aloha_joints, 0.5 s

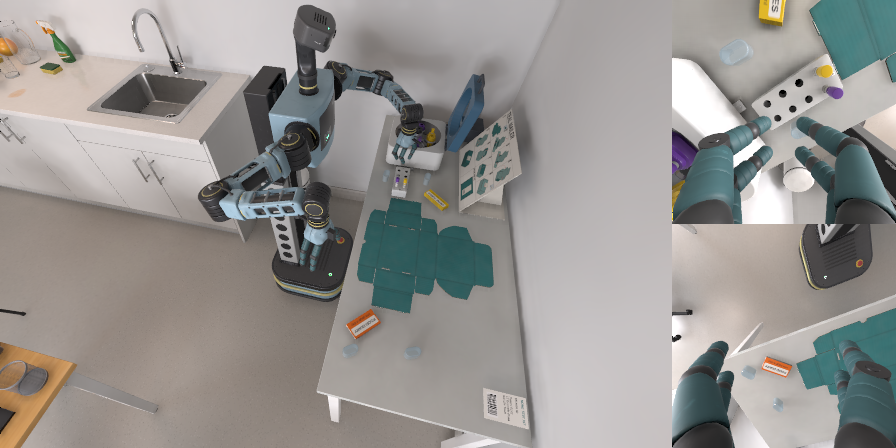R joints 99 128 -81 133 -83 106 115, 218 -472 271, 0 0 -100, 34 94 0, 112, tips 19 -66 131, 19 66 131, -19 66 131, -19 -66 131. L joints 57 48 -65 117 -110 99 -60, 408 166 139, 0 1 -100, -55 -84 0, 25, tips 19 20 131, 19 -21 131, -19 -20 131, -19 20 131. Torso joints 716. Base. Camera 403 -987 1094, -16 59 -79, 97 25 -1
[0.993, 0.836, -1.141, 2.043, -1.916, 1.729, -1.050, 0.23, 0.019, 0.020, 0.131, 0.019, -0.021, 0.131, -0.019, -0.020, 0.131, -0.019, 0.020, 0.131, 1.731, 2.239, -1.408, 2.319, -1.447, 1.847, 2.011, 1.00, 0.019, -0.066, 0.131, 0.019, 0.066, 0.131, -0.019, 0.066, 0.131, -0.019, -0.066, 0.131, 0.716, 0.000, 0.000, 0.000]

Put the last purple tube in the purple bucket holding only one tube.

[0.986, 0.630, -1.233, 2.019, -2.006, 1.734, -0.933, 0.22, 0.019, 0.020, 0.131, 0.019, -0.021, 0.132, -0.019, -0.020, 0.131, -0.019, 0.021, 0.131, 1.732, 2.240, -1.408, 2.320, -1.446, 1.847, 2.011, 1.00, 0.019, -0.066, 0.131, 0.019, 0.066, 0.131, -0.019, 0.066, 0.131, -0.019, -0.066, 0.131, 0.716, 0.000, 0.000, 0.000]
